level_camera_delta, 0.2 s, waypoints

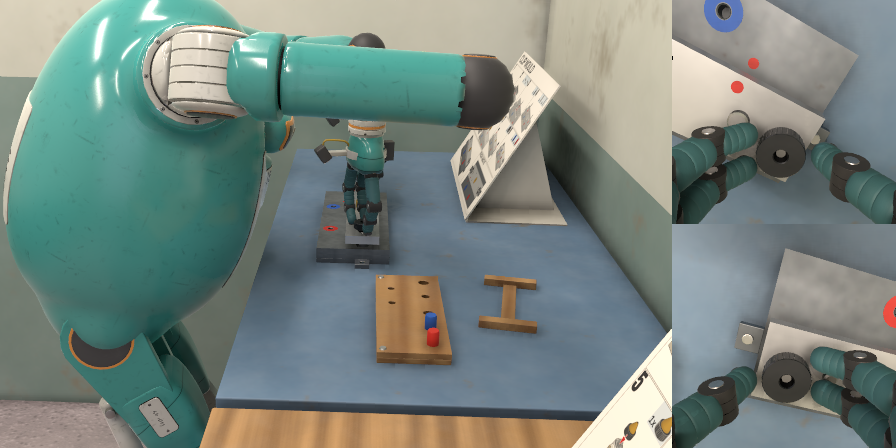R 52 463 1298, -1 100 1, -28 -2 96, 33, tips 0 -25 145, 12 24 146, -12 24 147. L 62 463 1570, 1 100 0, -39 0 92, 32, tips 0 26 145, 12 -24 146, -12 -24 147. Base. Camera 533, 1 34 94, 100 -2 0

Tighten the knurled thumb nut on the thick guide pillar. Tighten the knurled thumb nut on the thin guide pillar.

R500500500500500500501t500500500i500500500m500500500 L500500500500500500501t500499500i500499500m500500500 B500500500
